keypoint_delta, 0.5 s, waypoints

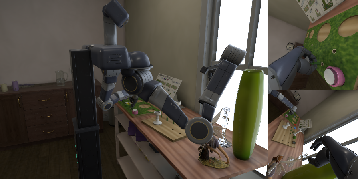R 388 216 897, 29 89 36, -15 -33 93, 30, tips 14 24 125, 24 69 125, 7 69 125, -10 40 66, -22 39 60. L -28 574 1624, -39 91 16, -19 9 -98, 3, tips 15 -37 124, 24 -56 125, 6 -54 125, -10 -43 56, -22 -41 51. Base. Camera 638, 0 25 97, 100 2 0

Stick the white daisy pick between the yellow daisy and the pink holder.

R500500500499498504501501496t500501500i500500500m500500500r500501499l500500500 L504504499496499501495500492t499489497i498507497m500506497r500500500l501500500 B500500500
